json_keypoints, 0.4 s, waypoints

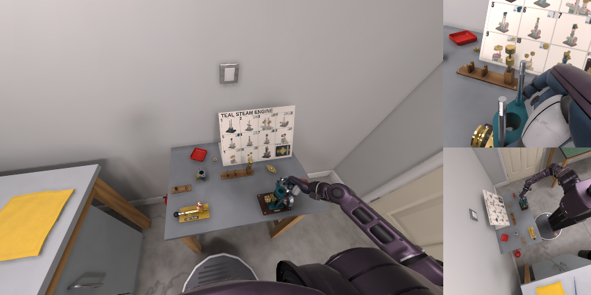R 355 -308 129, 1 58 -81, 100 -1 1, 41, tips 13 3 104, 12 74 105, 5 38 52, -9 36 47, -18 35 43. Base. Camera 126 -17 710, 66 -11 -75, -17 -99 0
{"arm": {"points": [353.6, -377.8, 226.3, 324.6, -307.4, 128.7, 385.1, -307.9, 129.1], "thumb": [13.1, 2.7, 104.4], "index": [12.4, 74.0, 105.3], "middle": [5.2, 37.9, 52.4], "ring": [-8.7, 36.2, 47.0], "little": [-18.2, 34.7, 42.7]}, "base": [0.0, 0.0, 0.000]}

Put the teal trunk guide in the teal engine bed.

{"arm": {"points": [353.9, -377.7, 225.4, 319.0, -307.1, 128.0, 391.0, -307.9, 128.2], "thumb": [13.1, -4.2, 104.4], "index": [12.4, 82.8, 105.2], "middle": [5.2, 37.8, 57.4], "ring": [-8.7, 36.2, 50.0], "little": [-17.2, 32.7, 44.7]}}
